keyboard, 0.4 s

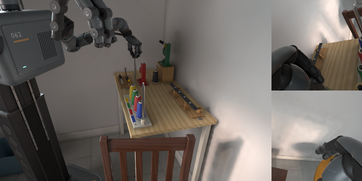R -104 53 325, 1 100 0, 93 0 -36, 96, tips 17 -13 122, 29 106 123, 6 107 125, -18 107 121. L -14 315 1088, 4 100 -1, -82 4 58, 2, tips 17 -37 123, 24 -54 124, 6 -57 124, -14 -43 56. Base. Camera 628, -1 47 88, 100 2 0

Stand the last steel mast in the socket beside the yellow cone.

L> a24 f21 s4 e2 x2
